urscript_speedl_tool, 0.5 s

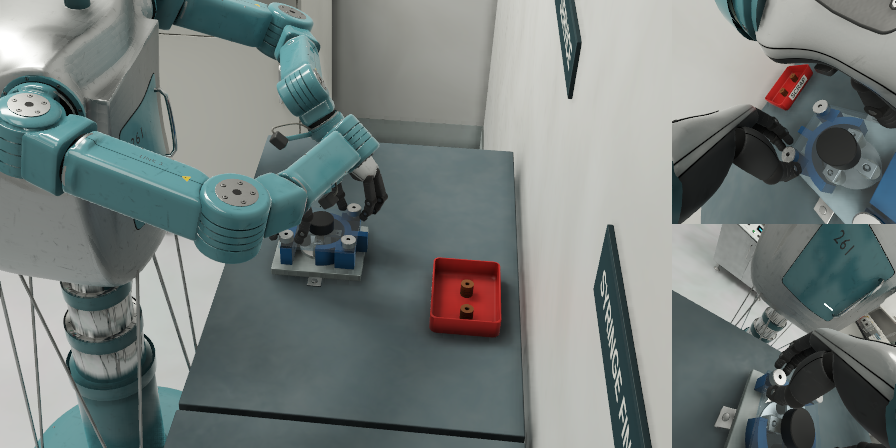R -79 989 1272, 0 100 0, -92 0 40, 27, tips 15 26 124, 24 68 125, 6 68 125. L 34 990 1346, 0 100 0, -89 0 45, 29, tips 15 -25 125, 24 -69 126, 7 -69 126. Base. Camera 1062, 0 61 80, 100 0 0

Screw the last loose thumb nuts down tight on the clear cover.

speedl(in_tool([0.000, 0.000, 0.000, 0.02, 0.01, 0.21]), a=5) # right
rq_move(244) # right
set_thumb([0.001, 0.015, -0.004]) # right
set_index([-0.001, -0.010, 0.000]) # right
set_middle([0.000, -0.012, -0.002]) # right
speedl(in_tool([0.000, -0.001, 0.000, -0.01, 0.01, 0.22]), a=5) # left
rq_move(244) # left
set_thumb([0.002, -0.018, -0.003]) # left
set_index([-0.002, 0.015, -0.003]) # left
set_middle([-0.002, 0.015, -0.003]) # left
set_base([0.000, 0.000, 0.000])
